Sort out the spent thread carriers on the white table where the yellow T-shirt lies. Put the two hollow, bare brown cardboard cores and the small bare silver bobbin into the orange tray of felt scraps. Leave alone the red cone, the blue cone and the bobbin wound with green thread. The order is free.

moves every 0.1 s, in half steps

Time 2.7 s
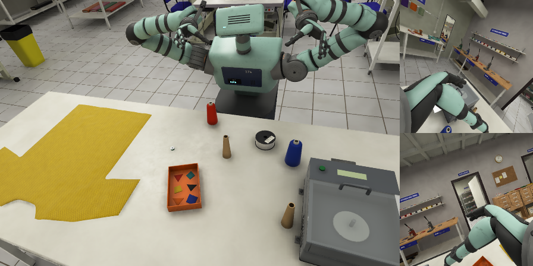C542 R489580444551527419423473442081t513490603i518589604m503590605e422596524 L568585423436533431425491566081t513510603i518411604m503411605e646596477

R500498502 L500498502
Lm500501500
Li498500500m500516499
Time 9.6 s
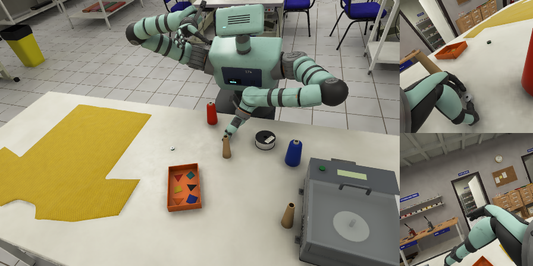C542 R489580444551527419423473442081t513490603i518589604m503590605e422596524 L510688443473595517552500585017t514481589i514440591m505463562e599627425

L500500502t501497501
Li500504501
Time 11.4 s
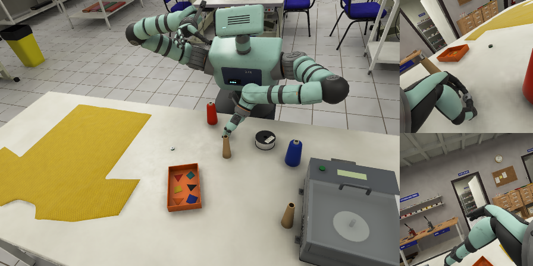C542 R489580444551527419423473442081t513490603i518589604m503590605e422596524 L509682442472595516552500586006t515475590i515450592m506463556e599623426

L449446468502494500500m500499499
L427460454502494502500m500499501
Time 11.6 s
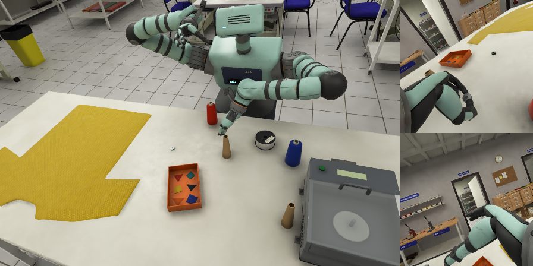C542 R489580444551527419423473442081t513490603i518589604m503590605e422595524 L503676439472595516550500587006t515475590i515449592m505463554e596620426

L416476444500494504500t500498499
L414486438500494504500i501504498
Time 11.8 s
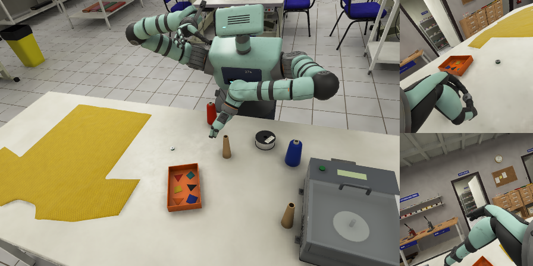C542 R489580444551527419423473442081t513490603i518589604m503590605e422596524 L494673433471594516548500588006t515475590i515449592m505463555e589620426

L421490433500494502500t500497499i501505498m500500499
L428492428500494504500i501505497m500500498
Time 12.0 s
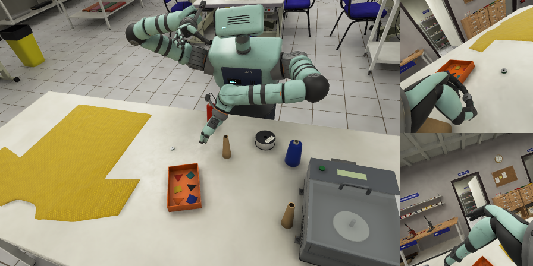C542 R489580444551527419423473442081t513490603i518589604m503590605e422596524 L484673425471594516546499589006t515475590i515450592m505462555e582621426

L435492418500494504500t501496498i501506497
L444492411500494504500t501495498
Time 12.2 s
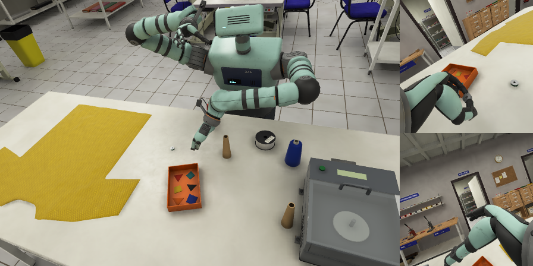C542 R489580444551527419423473442081t513490603i518589604m503590605e422595524 L477672416470594516544499590006t515475590i515450592m505462554e575623427

L452492406498494504500m500500499
L459494403498494504500t500495498
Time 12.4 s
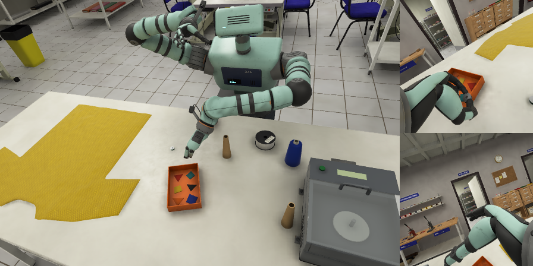C542 R489580444551527419423473442081t513490603i518589604m503590605e422595524 L471671406469594516542499591006t515475590i515450592m505462553e569626428

L464504407500494504500
L469512418498494504500
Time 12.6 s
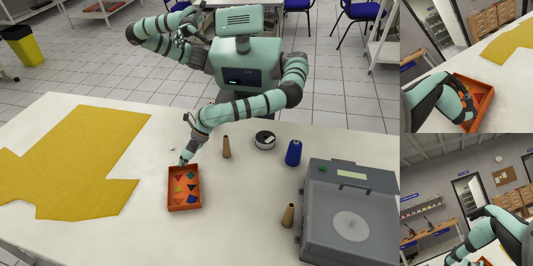C542 R489580444551527419423473442081t513490603i518589604m503590605e422595524 L466671395468593516541499591006t515475590i515450592m505462553e563629430

L482522448498496502500
L494526477498496502500
